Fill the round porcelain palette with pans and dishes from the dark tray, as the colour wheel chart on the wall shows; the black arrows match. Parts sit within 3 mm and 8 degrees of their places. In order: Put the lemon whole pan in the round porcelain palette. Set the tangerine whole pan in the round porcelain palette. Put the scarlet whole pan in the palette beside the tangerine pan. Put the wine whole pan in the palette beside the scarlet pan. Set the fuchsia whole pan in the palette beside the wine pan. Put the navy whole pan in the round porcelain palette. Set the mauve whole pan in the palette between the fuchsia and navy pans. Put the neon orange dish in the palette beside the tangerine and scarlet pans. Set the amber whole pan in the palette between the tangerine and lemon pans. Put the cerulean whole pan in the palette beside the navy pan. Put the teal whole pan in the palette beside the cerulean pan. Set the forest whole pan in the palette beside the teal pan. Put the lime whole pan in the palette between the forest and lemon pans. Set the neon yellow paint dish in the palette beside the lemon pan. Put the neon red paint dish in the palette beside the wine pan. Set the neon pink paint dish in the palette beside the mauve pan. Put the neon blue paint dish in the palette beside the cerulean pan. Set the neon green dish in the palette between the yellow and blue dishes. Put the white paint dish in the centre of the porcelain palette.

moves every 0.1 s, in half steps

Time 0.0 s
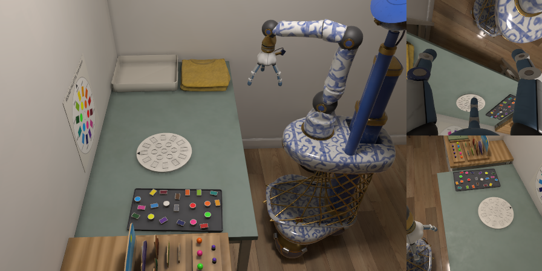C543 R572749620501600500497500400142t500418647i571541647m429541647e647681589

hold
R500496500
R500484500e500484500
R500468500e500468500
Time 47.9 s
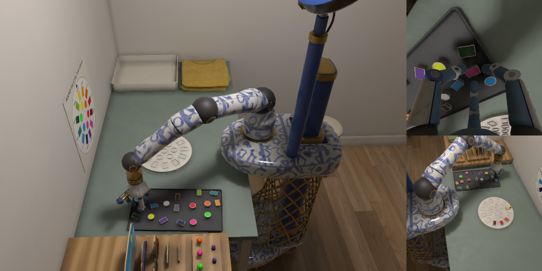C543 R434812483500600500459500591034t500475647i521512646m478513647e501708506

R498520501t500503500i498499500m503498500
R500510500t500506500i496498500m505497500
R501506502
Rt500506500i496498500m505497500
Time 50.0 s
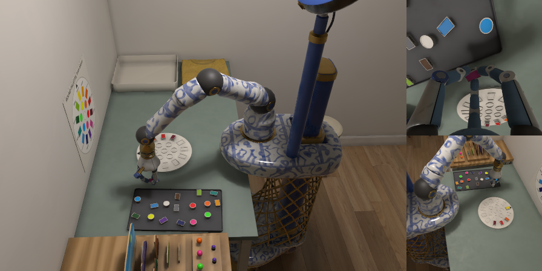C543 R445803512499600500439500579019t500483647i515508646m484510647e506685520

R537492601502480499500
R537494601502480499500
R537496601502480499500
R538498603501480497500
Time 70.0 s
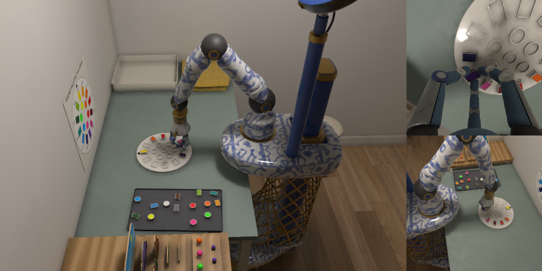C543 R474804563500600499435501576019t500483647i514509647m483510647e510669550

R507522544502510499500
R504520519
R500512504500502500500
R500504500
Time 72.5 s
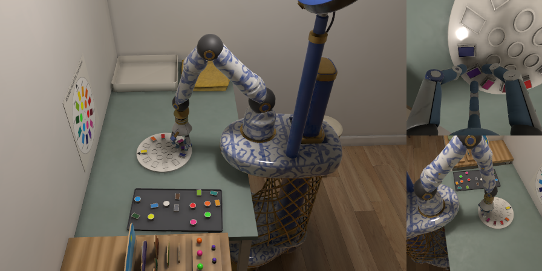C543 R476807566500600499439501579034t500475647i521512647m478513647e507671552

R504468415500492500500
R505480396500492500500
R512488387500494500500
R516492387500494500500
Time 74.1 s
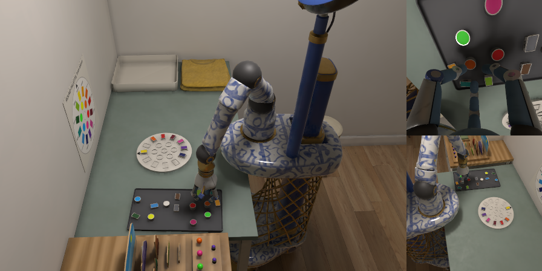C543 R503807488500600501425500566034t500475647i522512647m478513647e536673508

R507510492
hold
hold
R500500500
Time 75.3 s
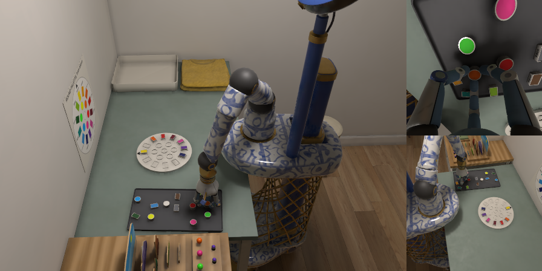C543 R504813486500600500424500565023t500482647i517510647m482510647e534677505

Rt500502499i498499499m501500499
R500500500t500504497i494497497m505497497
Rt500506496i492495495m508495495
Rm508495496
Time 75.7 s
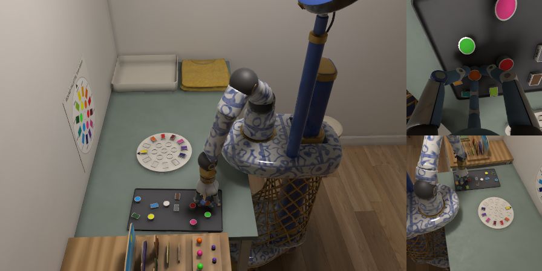C543 R504813486500600500424500565021t500483646i516509647m483510646e534677505

R500498500m507496497
R500488500i493496497
R498476504
R488464519500498500500
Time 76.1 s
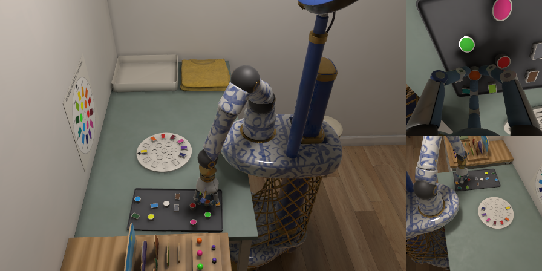C543 R504811486500600500424500565021t500483646i516509647m483510646e535675506

R474458540500496500500
R458464563500496500500
R447474581500496500500
R440482589500496500500
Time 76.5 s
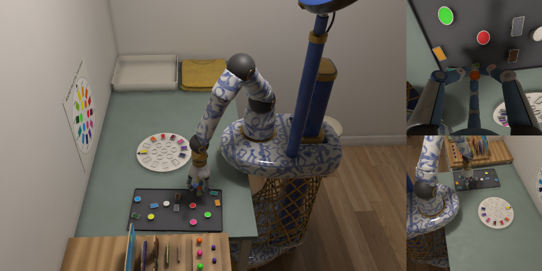C543 R494803501500600499422500563021t500483646i516509647m483510646e532670515

R439486592501496502500
R439488592503496501500
R438490590502496499500
R437492591500496500500
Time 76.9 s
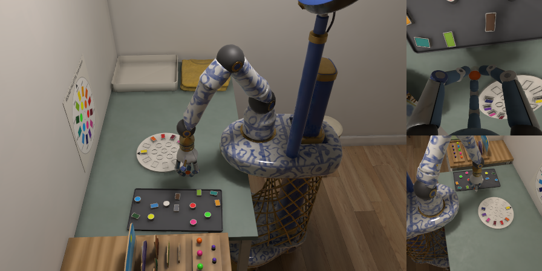C543 R482801520500600500420500560021t500483646i516509647m483510646e523668526

R438494593501496502500
R439496592501496502500
R440498589500496500500
R439500592500496500500
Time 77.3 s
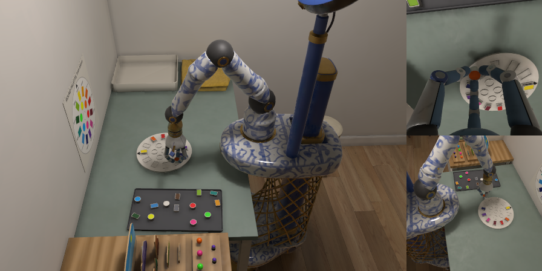C543 R469800539500600499418501558021t500483646i516509647m483510646e515669537

R439502592501496502500
R439504592501496502500e461522536
R438504590501496502500e458526535
R438508590501496502500e459528542
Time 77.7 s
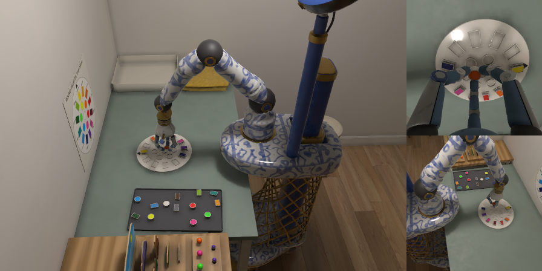C543 R456801559500600499417500555021t500483646i516509647m483510646e506673546

R442512588501496502500e458532544
R451516576500496500500e461534541
R460518559e467530535
R475522537501498502500
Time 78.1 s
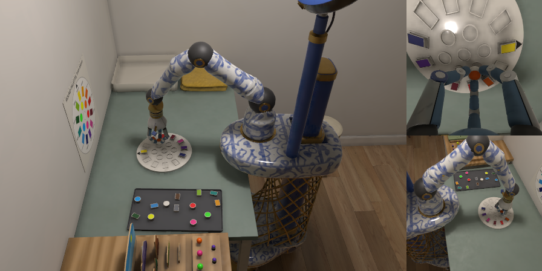C543 R447805574500600499416501553021t500483646i516509647m483510646e498680554

R488522516501498502500t500505498i492496496
R498512504
R498504501
hold
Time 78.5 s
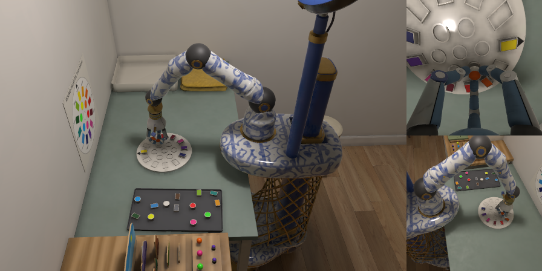C543 R446807575500600499415500553021t500483646i516509646m483510646e495682556

hold
R502510499
R503520501
R501520502
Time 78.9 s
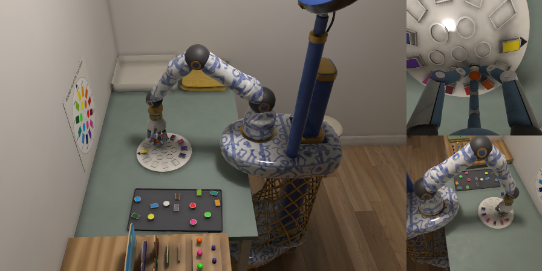C543 R446809575500600500415500553021t500483646i516509646m483510646e494684556

R500512500t500504499i494497498m505497498
R500506500t500501499i498499499m502499499
R500504500t500499500i501500500m499500500
Rt500499500i501501500m499501500
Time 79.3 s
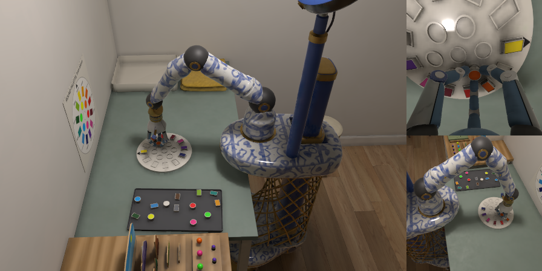C543 R446811575500600499415500553024t500481647i517510647m481510646e494685557

Rt500498500i502501500m498501500
Rt500498500i502501500m498502500
Rt500495500i504502500m496502500
Rt500495500m498502500
Rm499501500
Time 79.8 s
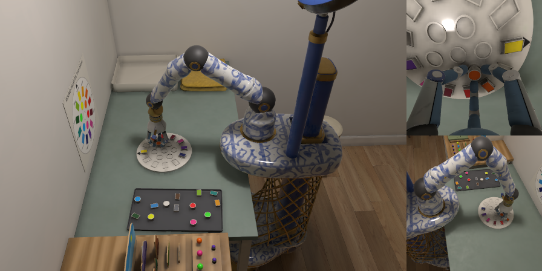C543 R446811575500600499415500553032t500477647i520512647m478512646e493685557

R500496500
R500484500
R505472493500496500500
R519468469500484500500
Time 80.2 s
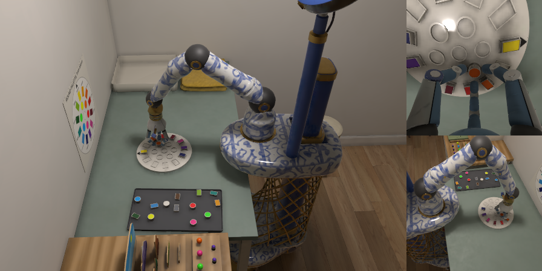C543 R446808575500600499415500552034t500475647i521512647m478513646e495683556

R535470444500474500500
R550476421502468499500
R557482410502468499500
R561488405500468500500
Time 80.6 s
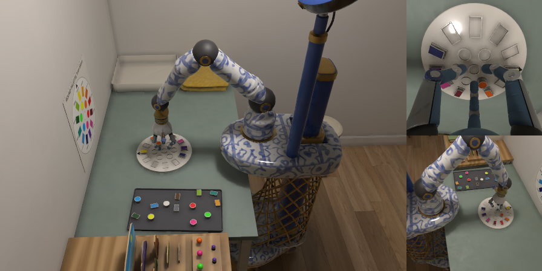C543 R455803560499600500406499533034t500475647i522512647m478513646e503675549

R561492405499466498500
R561494405499466498500
R563496404499468498500
R566498405499468498500
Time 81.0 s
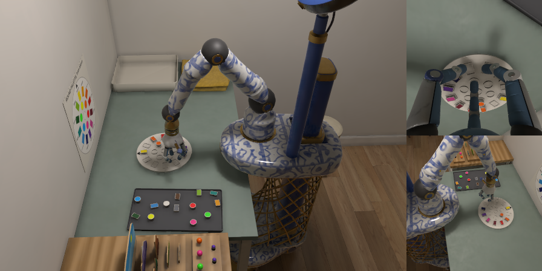C543 R468802539499600500400499509034t500475647i522512647m478513646e511670541

R568498409501468497500
R569500410500468500500
R570502412500468500500
R571502414499466498500
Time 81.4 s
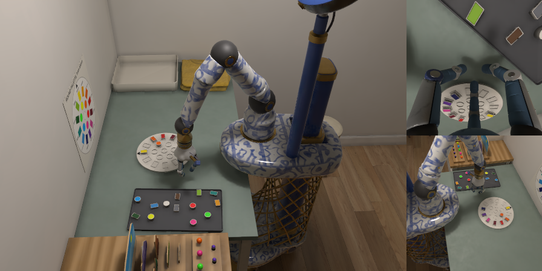C543 R482802520499600500401499485034t500475647i522512647m478513646e519667532

R573504415499468498500
R576506415499468498500
R577508417499468498500
R578510419500468500500
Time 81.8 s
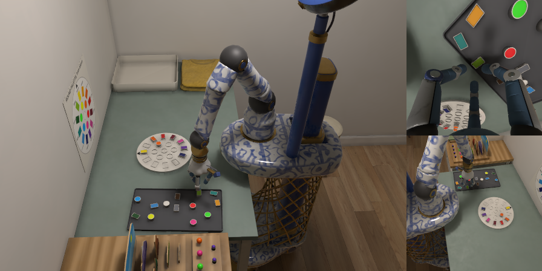C543 R498803502500600500407500462034t500475647i522512647m478513646e527667523

R574512424500466500500
R567516432499466498500
R553518447499470498500
R534518467499478498500
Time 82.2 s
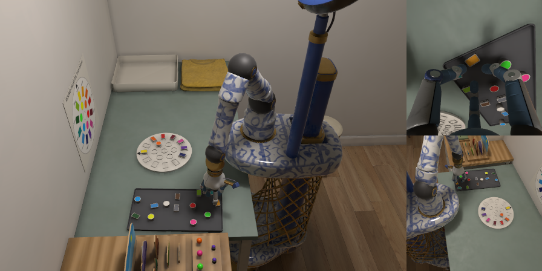C543 R512807488500600501419501442034t500475647i522512647m478513646e533670514

R520514482497486499500
R508508493
R502502499500498500500
hold
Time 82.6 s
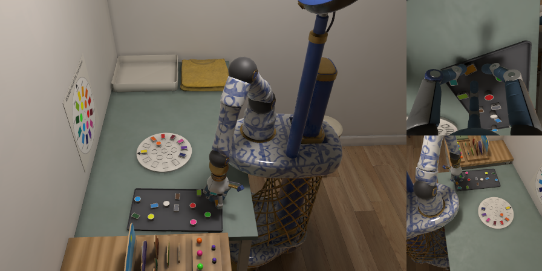C543 R514809485500600500423500436034t500475647i522512647m478513646e533671512

hold
R499508498
R499518498
R499520498500498500500
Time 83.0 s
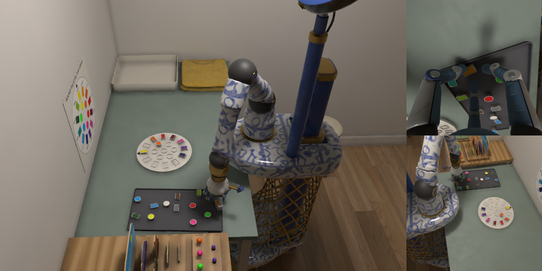C543 R514810485500600500423500436034t500475647i522512647m478513646e532673511

R500514500
R498508501
R497506499
R492502498
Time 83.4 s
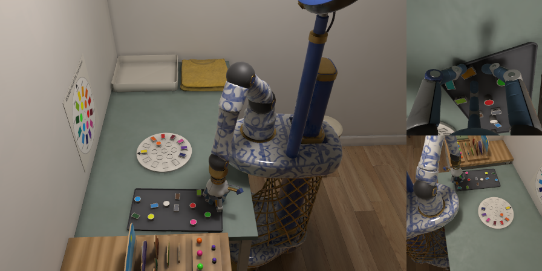C543 R514813485500600500424500436034t500475647i522512647m478513646e531674509

R485500497
R480500497
R480500497
R480500497
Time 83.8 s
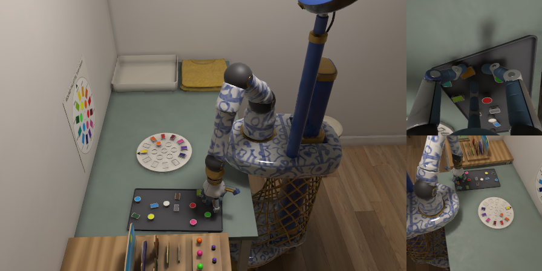C543 R510813484500600500423501436034t500475647i522512647m478513646e529675509

R480498497
R487490498
R499482503
R508480509
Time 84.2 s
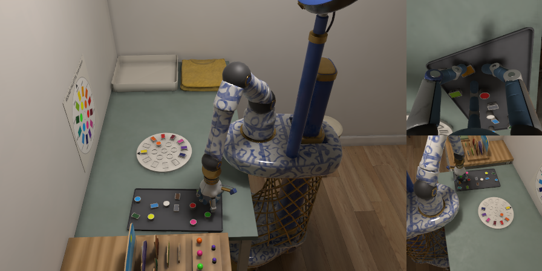C543 R507812484500600500423500436034t500475647i522512647m478513646e528674511

R510486513
R506494510
R503498505
hold
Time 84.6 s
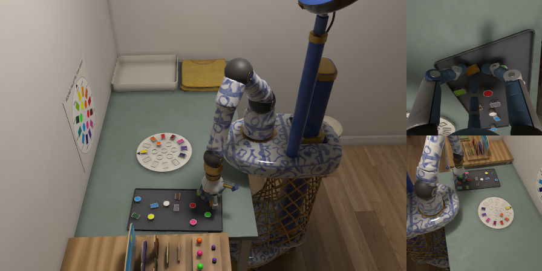C543 R509809486500600500423500436034t500475647i522512647m478513646e530672513

hold
R500512500500504500500
R499522503500508500500
R499522503
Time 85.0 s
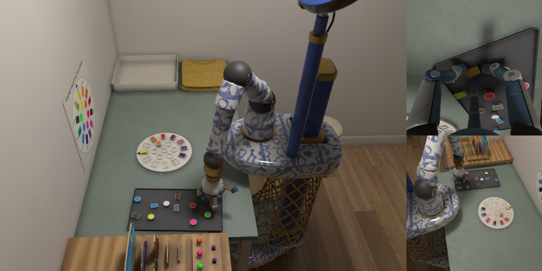C543 R509812486500600500421500438034t500475647i522512647m478513646e529674511

R500516500t500503500i497498500m502499500
R500512500t500505500i495497500m504498500
R500508500t500505500
Rt500505500i495497500m504498500
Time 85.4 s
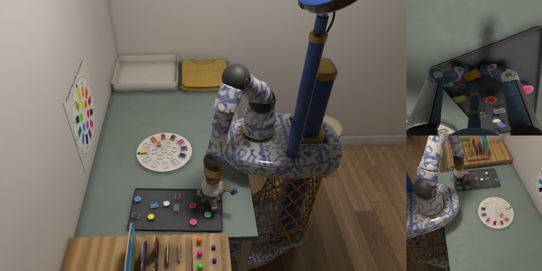C543 R509815486500600500421500438025t500480647i517510647m481511646e528676509

Rt500505500i495497500m504498500
Rt500505500i495497500m504497500
Rt500500499i497499500m499500500
Rt500504498i495497497m504497498
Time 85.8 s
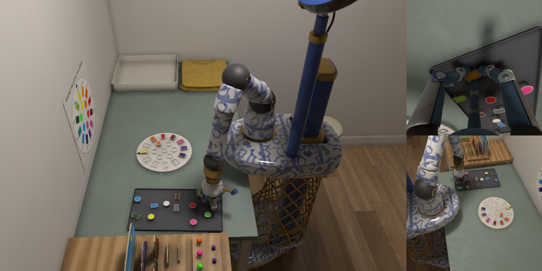C543 R509814486500600500421500438022t500482647i515509648m482511647e528676509

Rt500506497i492496495m508495496
Ri494496496
hold
R500498500
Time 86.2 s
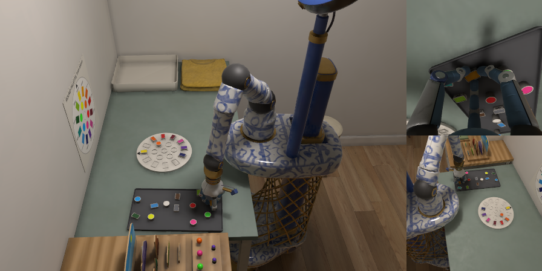C543 R509814486500600500421500438019t500483646i514507646m483510647e528676509

R500488500
R498474504
R485464518500492500500
R470460536500484500500
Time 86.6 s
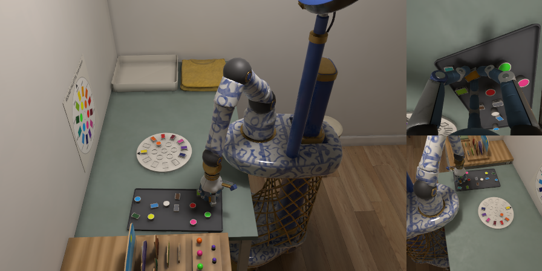C543 R507809488500600500424500435019t500483646i514507646m483510647e528673513

R449466556500478500500
R435474571500474500500
R428482580500474500500
R427486583500474500500
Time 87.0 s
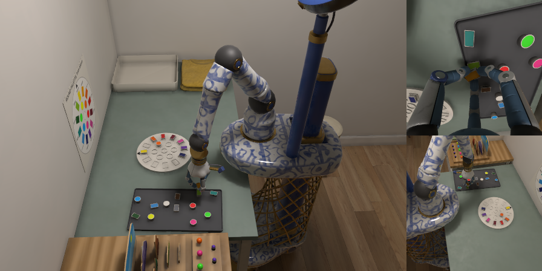C543 R494804504500600499437500423019t500483646i514507646m483510647e522668526

R427488583501474502500
R426490581501474502500
R428492580503474501500
R427494583502474499500
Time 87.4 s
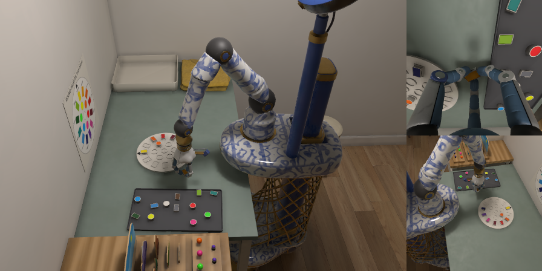C543 R479802521500600500453500412019t500483646i514507646m483510647e514668540

R426494581500476500500
R427496583501476502500i494498498m507494496
R427498583501474502500e472516548
R428498580501474502500
